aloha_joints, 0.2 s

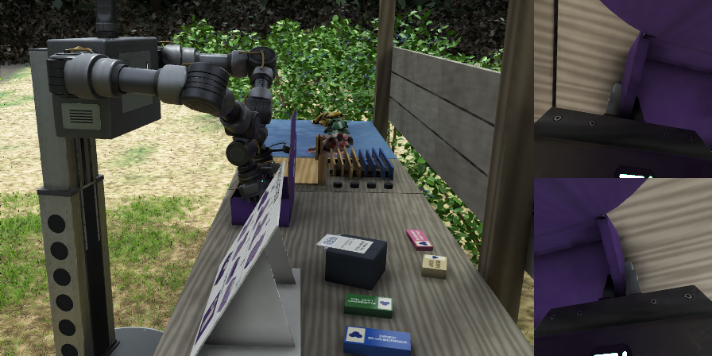R joints 89 10 -120 97 -57 -24 -11, 549 -91 25, 35 3 -94, 9 -100 0, 10. L joints 91 16 -124 104 -58 -23 1, 521 153 19, 29 3 -96, 10 -99 0, 9. Torso joints 787. Base. Camera 863 -1569 562, -20 94 -27, 98 21 1
[1.591, 0.282, -2.159, 1.812, -1.004, -0.404, 0.024, 0.08, 1.561, 0.180, -2.093, 1.688, -0.987, -0.414, -0.184, 0.09, 0.787, 0.000, 0.000, 0.000]

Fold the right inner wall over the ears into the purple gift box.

[1.579, 0.285, -2.178, 1.835, -0.982, -0.487, 0.003, 0.00, 1.528, 0.174, -2.112, 1.658, -0.956, -0.449, -0.207, 0.22, 0.785, 0.000, 0.000, 0.000]
